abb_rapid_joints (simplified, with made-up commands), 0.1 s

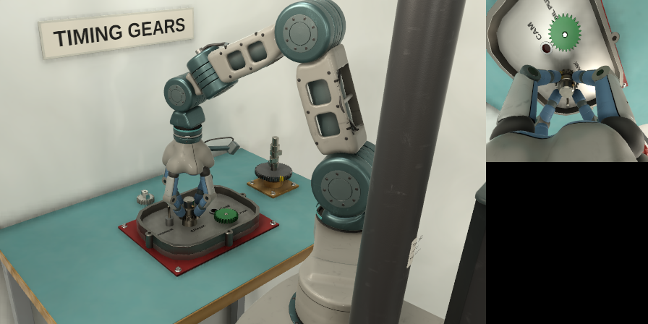R joints 61 -73 14 114 0 52 -83, 481 -73 67, 1 0 -100, -9 100 0, 36, tips 0 -28 157, 27 0 157, 0 27 157, -27 0 158. Torso joints 577. Base. Camera -212 579 616, 58 -70 -42, -76 -65 3
MoveAbsJ [61.2,-73.3,13.7,113.9,0.1,51.8,-83.1], v10, fine, tool0;
g_MoveTo 35.6;
Set_thumb [0.0,-28.0,156.9];
Set_index [27.4,0.0,157.3];
Set_middle [0.0,26.6,157.2];
Set_ring [-27.3,0.0,157.8];
Set_torso [577.0];
Set_base [0.0,0.0,0.0];

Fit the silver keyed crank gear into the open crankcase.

MoveAbsJ [61.2,-73.3,13.4,113.9,0.1,52.2,-83.0], v20, fine, tool0;
g_MoveTo 34.7;
Set_thumb [0.0,-28.0,156.8];
Set_index [27.2,0.0,157.1];
Set_middle [0.0,26.4,157.1];
Set_ring [-26.9,0.0,157.6];
Set_base [0.1,0.0,0.0];
